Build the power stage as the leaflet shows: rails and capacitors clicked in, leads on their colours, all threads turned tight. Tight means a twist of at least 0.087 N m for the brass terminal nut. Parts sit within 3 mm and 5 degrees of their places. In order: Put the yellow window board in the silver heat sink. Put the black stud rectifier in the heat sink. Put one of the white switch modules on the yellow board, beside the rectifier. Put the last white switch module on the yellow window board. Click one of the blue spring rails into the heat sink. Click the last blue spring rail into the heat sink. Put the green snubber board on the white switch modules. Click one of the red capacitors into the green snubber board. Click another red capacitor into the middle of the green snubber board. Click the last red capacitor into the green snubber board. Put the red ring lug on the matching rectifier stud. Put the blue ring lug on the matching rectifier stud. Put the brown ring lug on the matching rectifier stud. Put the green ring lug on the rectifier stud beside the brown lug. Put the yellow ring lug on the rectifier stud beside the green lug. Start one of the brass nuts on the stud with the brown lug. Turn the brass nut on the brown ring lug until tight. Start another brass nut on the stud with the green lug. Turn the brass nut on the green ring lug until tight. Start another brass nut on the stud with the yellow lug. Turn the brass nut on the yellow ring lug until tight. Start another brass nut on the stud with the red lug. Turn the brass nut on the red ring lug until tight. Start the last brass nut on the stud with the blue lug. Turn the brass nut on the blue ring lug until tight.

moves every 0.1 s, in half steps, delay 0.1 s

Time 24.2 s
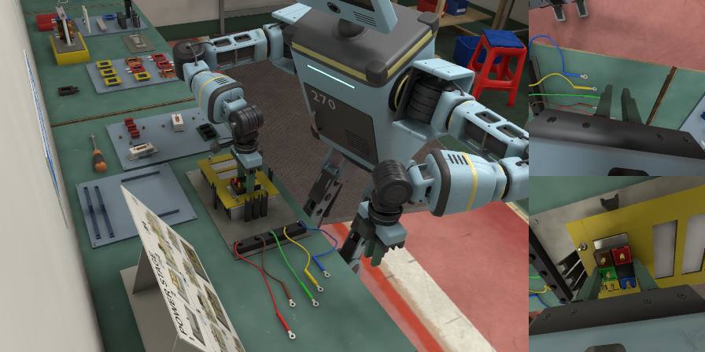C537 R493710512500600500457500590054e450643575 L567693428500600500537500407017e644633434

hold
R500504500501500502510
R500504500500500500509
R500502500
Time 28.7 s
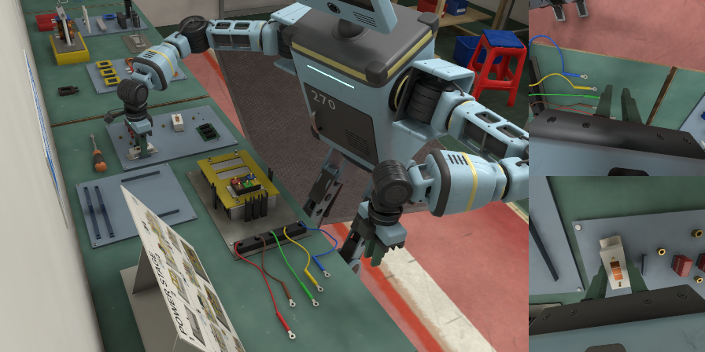C537 R405721569500600500444500583033e448644630 L567693428500600500537500407017e644633434

R502476499
R505452496
R521430488500502500500e502470512
R545418477e503466514
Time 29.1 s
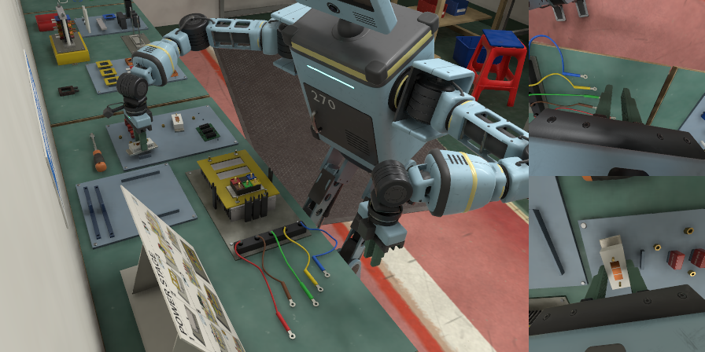C537 R407712568500600500444500583033e448640631 L567693428500600500537500407017e644633434

R576434464500504500500e502476510
R604462452500506500500e500488500 Le497496499
R614478446500506500500e497494491
R617484441499506498500e492494473 L500498500500500500500
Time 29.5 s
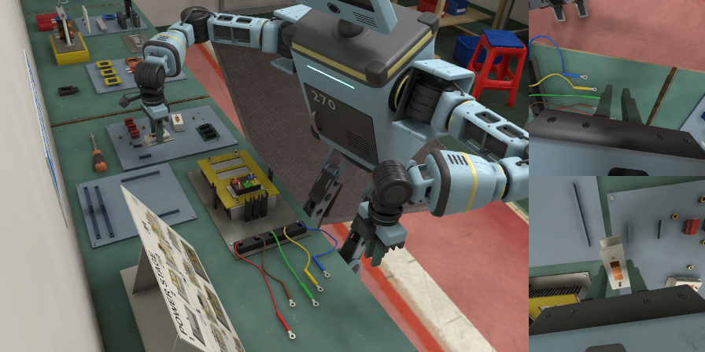C537 R428702558499600500447500585033e448636632 L567693428500600500537500407017e644632434

R619490442501506497500e488498462
R619486440500506500500e487496452
R618490445500506500500e486498443
R619484442498506501500e487496428
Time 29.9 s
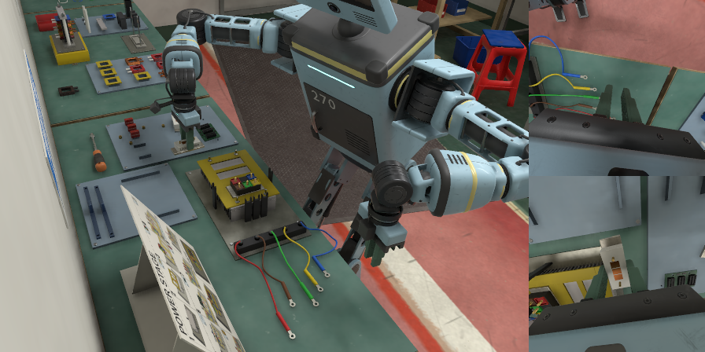C537 R454699546499600500451499587033e445636622 L567693428500600500537500407017e644632434

R619488442499506498500e490496412
R616490443499506498500e494496407
R598498452500506500500
R574512465500506500500 L500502500
